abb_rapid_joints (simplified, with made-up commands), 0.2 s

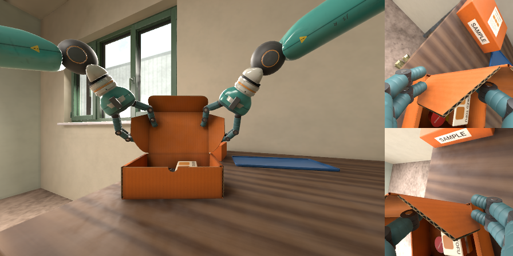R joints 149 68 -120 110 -93 27 5, 610 -71 155, 52 45 -72, -10 -81 -58, 60, tips 0 -39 146, 12 38 146, -12 38 147. L joints 96 80 -53 112 -97 56 -12, 605 162 154, 53 -44 -72, 14 -80 58, 60, tips 0 39 146, 12 -38 147, -12 -38 147. Torso joints 365. Base. Head 0 0. Camera 183 0 160, 100 0 0, 0 -100 0
T_ROB_R: MoveAbsJ [148.6,67.7,-119.7,110.0,-92.7,26.6,4.9], v10, fine, tool0;
T_ROB_R: g_MoveTo 59.6;
T_ROB_R: Set_thumb [0.0,-38.7,145.5];
T_ROB_R: Set_index [11.5,37.7,146.3];
T_ROB_R: Set_middle [-11.5,38.3,146.6];
T_ROB_L: MoveAbsJ [95.7,80.3,-53.2,112.1,-97.1,55.6,-12.5], v10, fine, tool0;
T_ROB_L: g_MoveTo 59.6;
T_ROB_L: Set_thumb [0.0,38.7,145.5];
T_ROB_L: Set_index [11.5,-38.2,146.7];
T_ROB_L: Set_middle [-11.5,-37.9,146.9];
Set_torso [365.3];
Set_base [0.0,0.0,0.0];
Set_head [0.1,-0.1];

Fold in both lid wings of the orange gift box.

T_ROB_R: MoveAbsJ [148.3,68.0,-118.2,113.1,-98.1,28.3,12.5], v80, fine, tool0;
T_ROB_R: g_MoveTo 59.1;
T_ROB_R: Set_thumb [0.0,-39.8,145.5];
T_ROB_R: Set_index [11.5,37.4,146.3];
T_ROB_R: Set_middle [-11.5,36.4,146.6];
T_ROB_L: MoveAbsJ [95.6,80.6,-53.1,115.4,-99.1,56.1,-7.6], v80, fine, tool0;
T_ROB_L: Set_thumb [0.0,39.4,145.4];
T_ROB_L: Set_index [11.5,-38.4,146.6];
T_ROB_L: Set_middle [-11.5,-37.1,146.4];
Set_base [0.0,-0.1,0.0];
